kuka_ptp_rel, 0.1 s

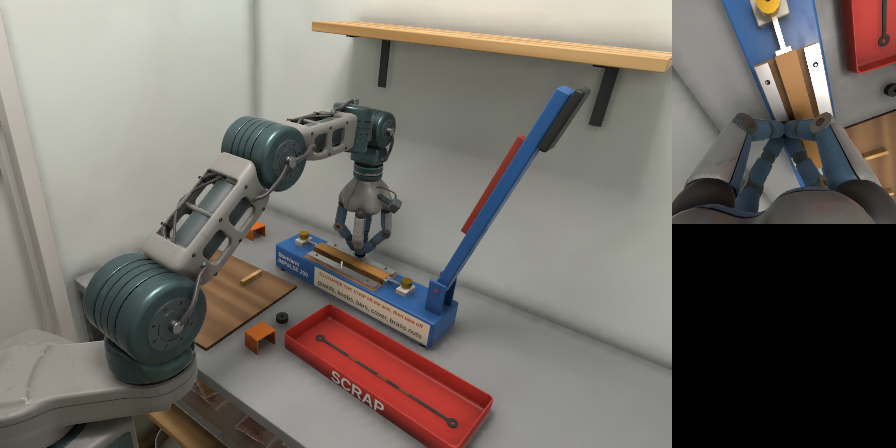R joints 39 -38 46 54 0 81 -113, 691 -110 104, 1 0 -100, -39 92 0, 6, tips 0 -12 155, 13 0 155, 0 13 155, -13 0 155. Torso joints 585. Base. Camera -69 -572 587, 74 51 -44, 60 -80 6

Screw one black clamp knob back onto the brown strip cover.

PTP_REL {A1 -0.78, A2 1.02, A3 -0.74, A4 1.28, A5 -0.02, A6 -0.70, A7 11.54}
GRIP(0.0)
SET_thumb({thumb_x 0.0, thumb_y 1.6, thumb_z -0.5})
SET_index({index_x -1.5, index_y 0.0, index_z -0.5})
SET_middle({middle_x 0.0, middle_y -1.1, middle_z -0.5})
SET_ring({ring_x 1.0, ring_y 0.0, ring_z -0.5})
